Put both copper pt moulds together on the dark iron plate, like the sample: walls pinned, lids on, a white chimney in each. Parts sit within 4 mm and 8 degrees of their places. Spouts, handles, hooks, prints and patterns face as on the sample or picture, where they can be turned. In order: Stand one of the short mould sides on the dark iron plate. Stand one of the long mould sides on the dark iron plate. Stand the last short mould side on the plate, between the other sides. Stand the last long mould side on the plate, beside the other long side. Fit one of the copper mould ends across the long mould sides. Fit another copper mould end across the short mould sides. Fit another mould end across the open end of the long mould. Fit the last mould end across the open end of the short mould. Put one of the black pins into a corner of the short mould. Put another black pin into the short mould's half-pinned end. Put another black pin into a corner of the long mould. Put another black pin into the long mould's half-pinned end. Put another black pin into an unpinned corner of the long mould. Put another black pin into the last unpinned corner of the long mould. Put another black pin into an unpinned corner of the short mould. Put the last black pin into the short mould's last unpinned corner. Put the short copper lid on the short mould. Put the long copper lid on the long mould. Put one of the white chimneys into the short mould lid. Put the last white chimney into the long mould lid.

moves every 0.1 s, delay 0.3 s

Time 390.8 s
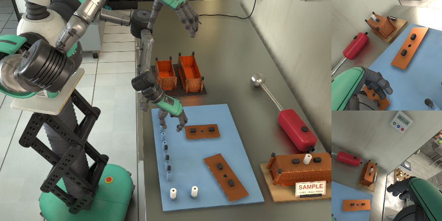C543 R502603445500600500598500482096t515488623i521606624m504606625r487607622l472604602e430604399 L502713452500600500401500512036t515479624i524428625m506428626r490460566l478461560e473653539

hold
hold
L500500501
hold
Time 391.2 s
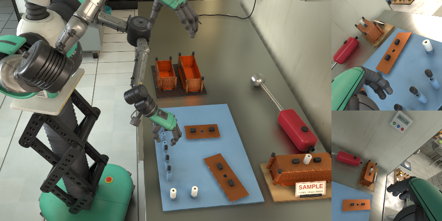C543 R502603445500600500598500482096t515488623i521606624m504606625r487607622l472604602e430604399 L499717444500600499401500514036t515479624i524428625m506428626r490460566l478461560e472656533

hold
hold
L500503500t500495500i500504500m501505500
L500508500
L500512500i500504500m500505500
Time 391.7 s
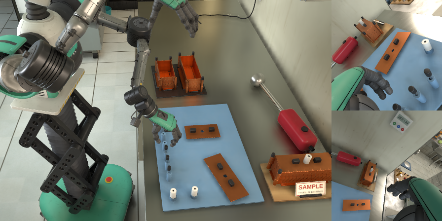C543 R502603445500600500598500482096t515488623i521606624m504606625r487607622l472604602e430604399 L499717444500600499401500515036t515479624i524428625m506428626r490460566l478461560e472656533

L500513500t500496500i500504500m500506500
L500511500t500496500i500504500m500506500
L499508500t500496500i500504500m500506500
Lt500496500i500505500m500506500
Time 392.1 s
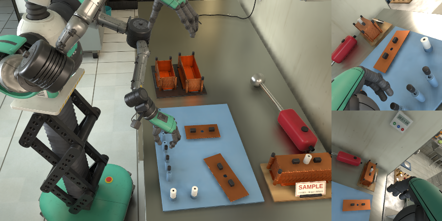C543 R502603445500600500598500482096t515488623i521606624m504606625r487607622l472604602e430604399 L499721444500600499401500514026t515474624i524432625m506433626r490460566l478461560e471658533

L500501500t500496500i500505500m500506500
Lt500496500i500505500m500506500
Lt500496500i500505500m500506499
Lt500496500i500505500m500501499
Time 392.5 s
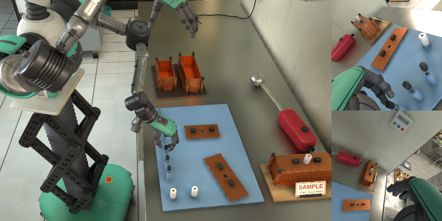C543 R502603445500600500598500482096t515488623i521606624m504606625r487607622l472604602e430604399 L499724444500600499401500514015t515469624i524438625m506441626r490460566l478461560e471659533

Lt500501500i500505500
Li500505500
Li500505500
L500497500t500493499i499501499m500503499
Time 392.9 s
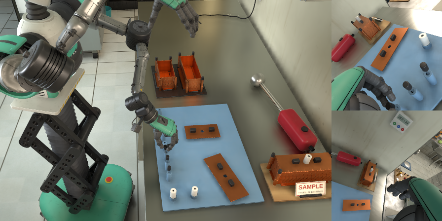C543 R502603445500600500598500482096t515488623i521606624m504606625r487607622l472604602e430604399 L499724444500600499401500514008t515466625i524444625m507443626r490460566l478461560e471659533

L499494500t500490498i499501499m499504499r500500497l501500497
L499489500m499504498
L500484500t500491497i499503498m499506497r500500497
L500474500t500491497i499504498m500507497r500500497l501500497e504485502
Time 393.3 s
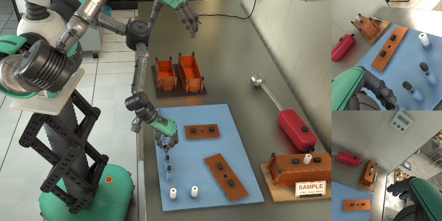C543 R502603445500600500598500482096t515488623i521606624m504606625r487607622l472604602e430604399 L499723444500600499401500514006t515466625i524447625m507443626r490460566l479461560e471659533

L500466501r500500497
L501465505r500500497
L502471513500501501500r500500497l500500498
L504477527501502501500
